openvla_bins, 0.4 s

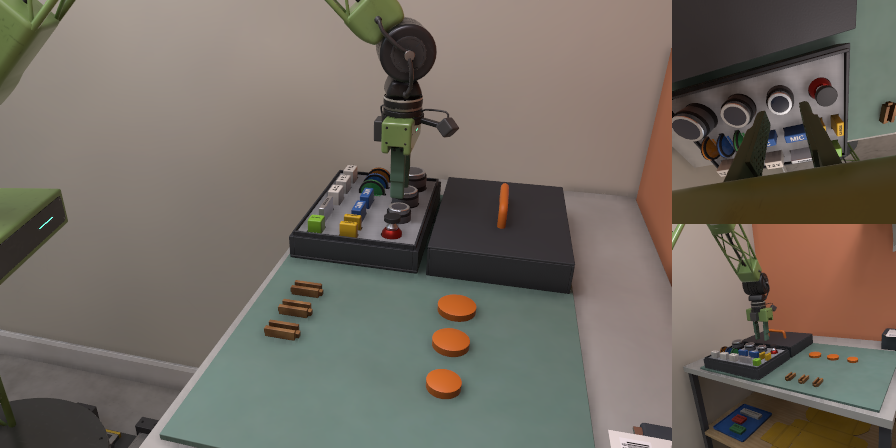R 111 -57 1027, 1 89 45, -27 43 -86, 39. Base. Camera 1332, -1 -90 -44

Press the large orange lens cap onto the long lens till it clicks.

150 160 62 128 128 128 142 128 128 128
